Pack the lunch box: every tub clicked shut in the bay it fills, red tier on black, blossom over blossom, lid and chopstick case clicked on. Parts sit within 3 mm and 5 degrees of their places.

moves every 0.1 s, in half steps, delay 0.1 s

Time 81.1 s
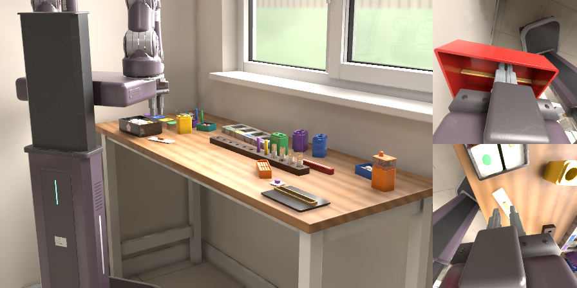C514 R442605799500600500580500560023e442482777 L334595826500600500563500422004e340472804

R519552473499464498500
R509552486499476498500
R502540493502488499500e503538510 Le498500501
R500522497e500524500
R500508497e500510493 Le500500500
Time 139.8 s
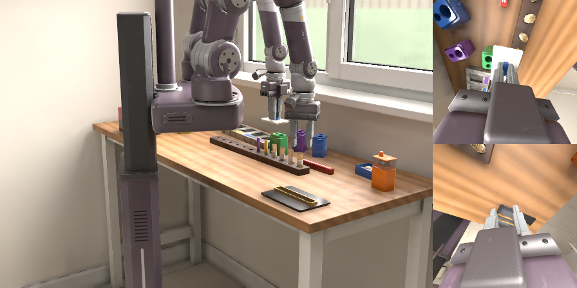C514 R564599647500600500593500462034e541479636 L554595724500600501416501446011e530473719

B505466463
B504473470
R498498504500500500500 B503480478
R498498504 B503487486
B502494493
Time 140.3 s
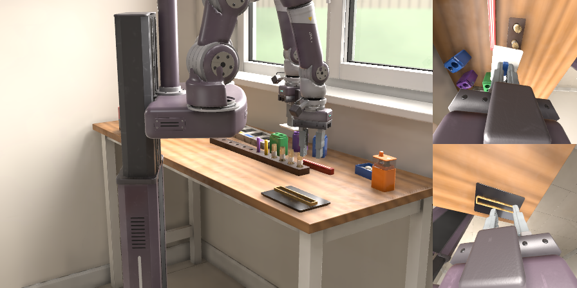C514 R566599623500600500588500452034e542479612 L566595700500600501410501456011e542473696

hold
hold
hold
hold
hold
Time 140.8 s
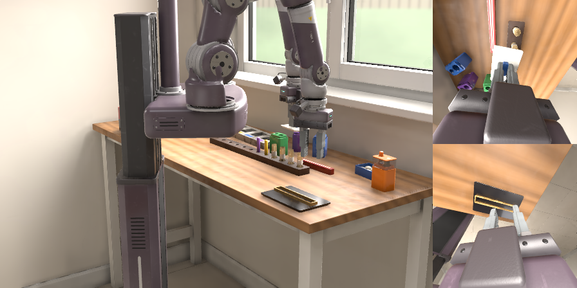C514 R566599622500600499587500451034e542479610 L566596700500600500410500457011e543473694

hold
hold
hold
R507498490500498500500 L508498491
R521498474500494500500 L523498480
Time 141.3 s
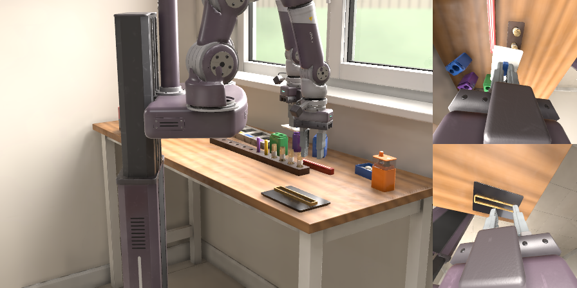C514 R567599622500600500587500451034e542479610 L566596700500600501410500457011e543473694

R538498454500490500500 L545496463
R553496437500484500500 L564496449
R563496425500476500500 L580496437
R568496418499470498500 L591496428
R572494416499468498500 L596494425
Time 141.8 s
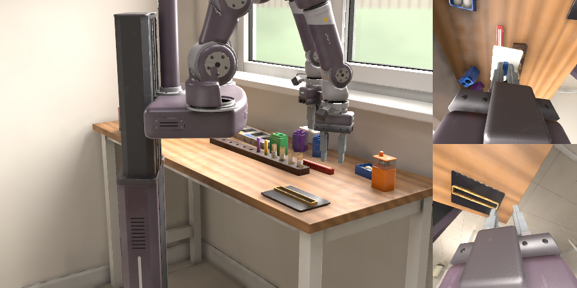C514 R580599607499600500594501465034e548480601 L582595688500600501410500457011e549475687

R573494414499468498500 L596494425
R572494416499468498500 L594498426
R570494417499470498500 L591502428
R563496427499476498500 L579508438
R553496440499482498500 L561514451
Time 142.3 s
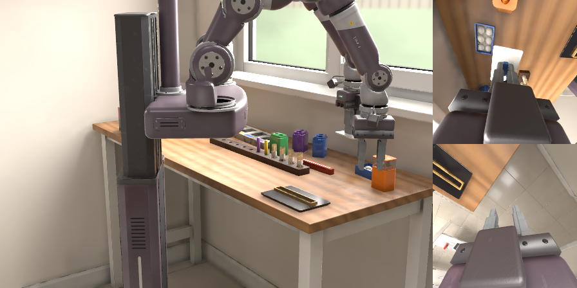C514 R599598586499600501600501492034e557485588 L608595668500600501410500457011e560485675

R534496459499490498500 L537516472498500497500
R517496477499494498500 L516512488
R506496491
R502498499 L498500501
hold
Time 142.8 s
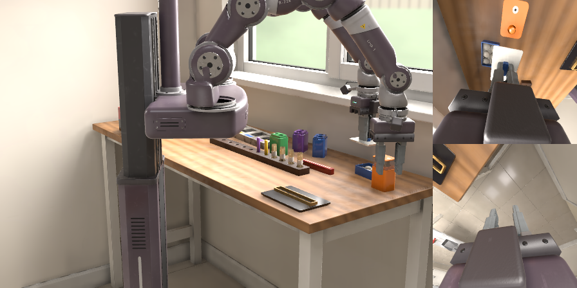C514 R606597578500600500600500500034e560489582 L615598663501600500410501457011e565492671

hold
hold
hold
L498498501
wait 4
R497498502
L497498502
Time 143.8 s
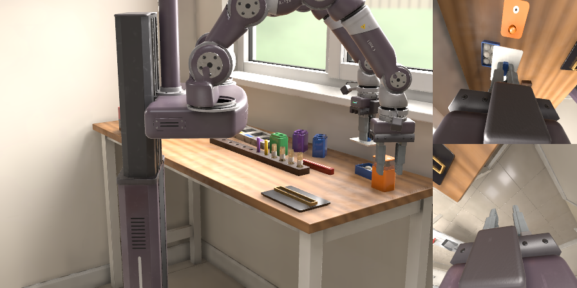C514 R606597578500600500600500500034e560489582 L615598663501600500410501457011e565492671

hold
R498498501
L498498501
L500498503
L507504512
L518514527
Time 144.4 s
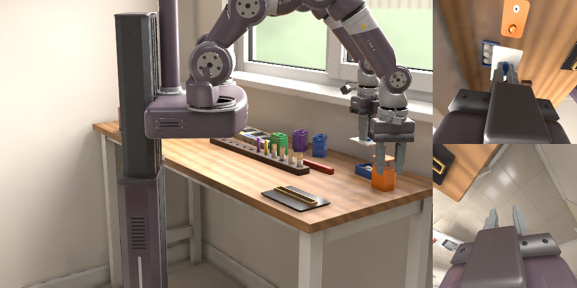C514 R606597578500600500600500500034e560489582 L615598663501600500410501457011e565492672

L530532543
L536552551
L527570542
L515578526
L504564509
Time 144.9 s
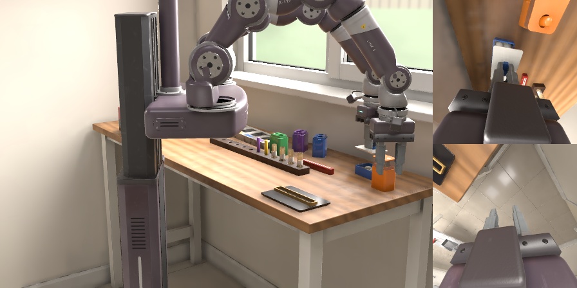C514 R606597578500600500600500500034e560489582 L622609673500600500410500457011e572504677

L500546503
L497532500
L497524500500500500500
L497520500
L498518501
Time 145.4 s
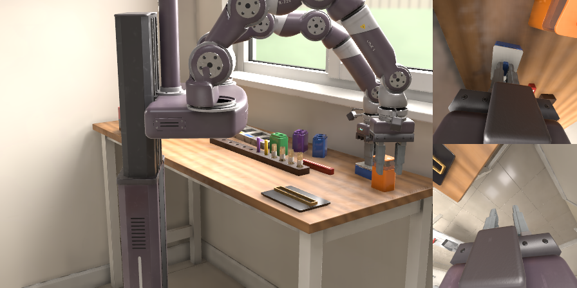C514 R606597578500600500600500500034e560489582 L623622674500600500410500457011e575514678

L498518501
hold
hold
hold
L498504501
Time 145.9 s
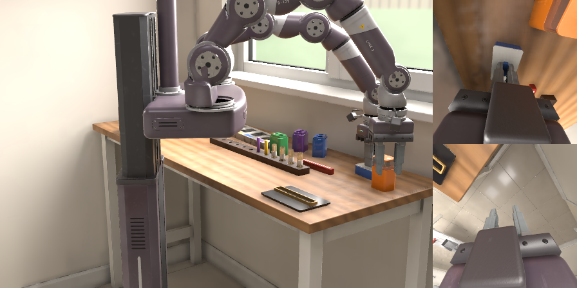C514 R606597578500600500600500500034e561489582 L623622674501600500410501457011e575515678

R501498502 L498486501
L498458501
L496426501
L493400500
L493386500
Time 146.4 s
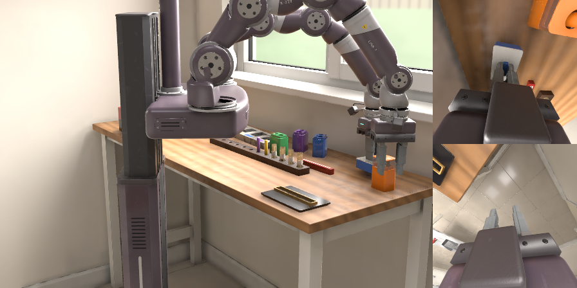C514 R607598578500600500600500500034e560489582 L624615674501600500410501457011e574508678

L491388504
L487402510
L476440518
L468480524
L468516521
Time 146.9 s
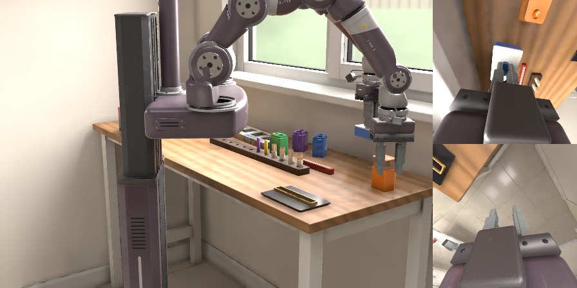C514 R606597578500600500600500500034e560489582 L620590676501600500410501457011e565489679

L479536516
L490532507
L497518502
hold
hold
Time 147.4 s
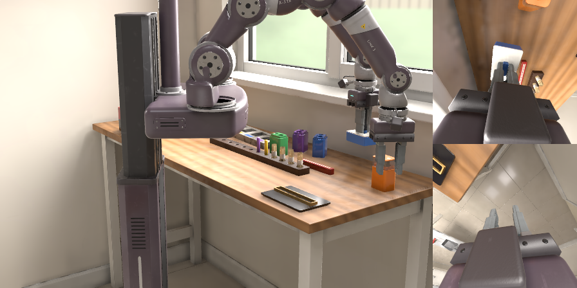C514 R606597578500600500600500500034e560489582 L616597680500600500410500457011e566491681

hold
L497498500
hold
B499502503
B495508512
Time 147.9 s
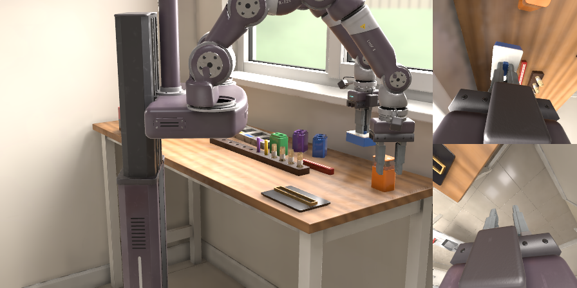C514 R606597578500600500600500500034e560489582 L616597680500600500410500457011e566491681

B489516526
B483524540
B478531551
B474537561
B471541568
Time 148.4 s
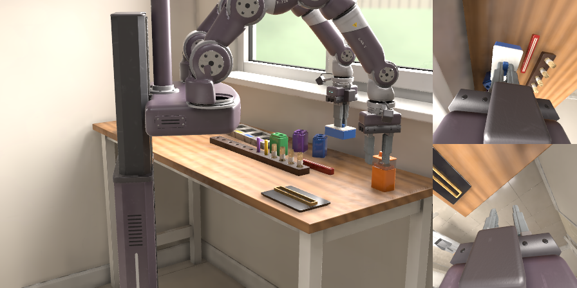C514 R605597606500600500599500513034e559488601 L601597708500600500416500445011e553491700

B468544573
B466545576
B467544576
B469542572
B471540566
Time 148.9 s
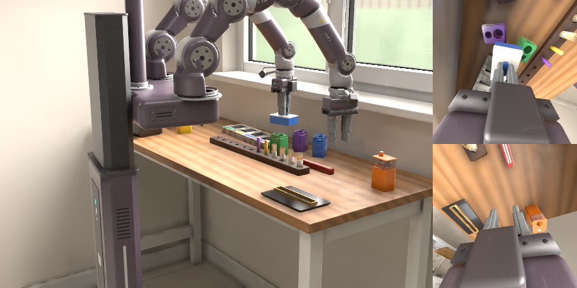C514 R590597663500600500592500539034e548489644 L558597760500600500434500425011e516491737

B474536559
B479529549
B485522537
B491514523
B496506510
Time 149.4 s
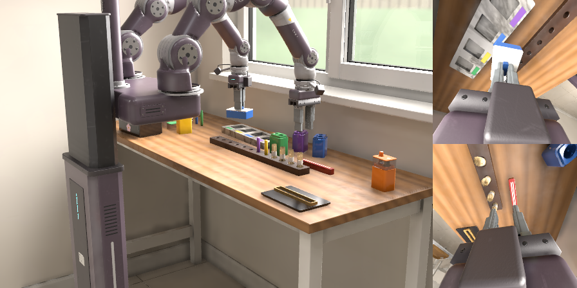C514 R571597697500600500583500556034e532489674 L522597787501600500449500414011e482491759

hold
hold
hold
hold
hold
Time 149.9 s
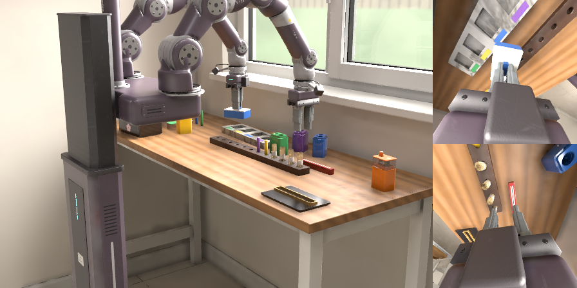C514 R571598698500600500583500556034e530489676 L521597787500600500450500413011e479491760

hold
hold
hold
R500500497 L491484502
R500502497 L477472510
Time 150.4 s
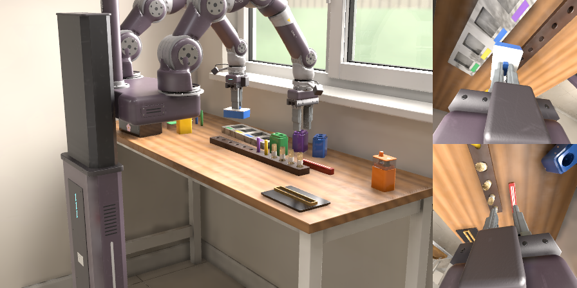C514 R571597698500600500583500556034e530489676 L521597787500600500450500413011e479491760

R502508496 L451466525500504500500
R505512496 L426468538500506500500
R509518496 L404476552500508500500
R512522493 L393486561501510502500
R516528491 L384494563500514503500
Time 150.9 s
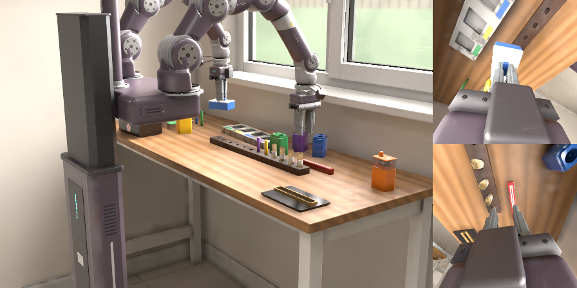C514 R573601697500600500583500556034e532492676 L503590797501600500446501416011e468483763

R519532488 L384494563501514502500
R520536487500502500500 L384494563501514502500
R522538486 L384494563501516502500
R520536487 L384496563501516502500
R517532490 L385496564501516502500
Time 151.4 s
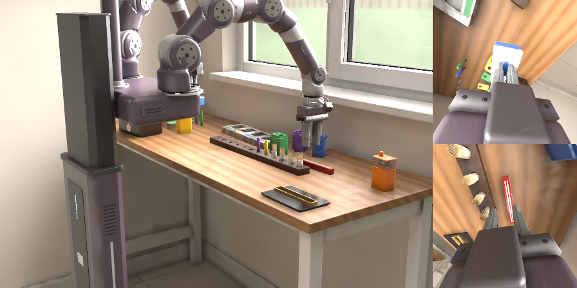C514 R578611695499600500583501556034e538500675 L473589814501600500435501424011e452479773

R516526491 L385494564501514502500
R514522492 L384494563501514502500
R511516494 L386496561501514502500
R508512494 L389496562501512502500
R505506496 L401496555501510502500
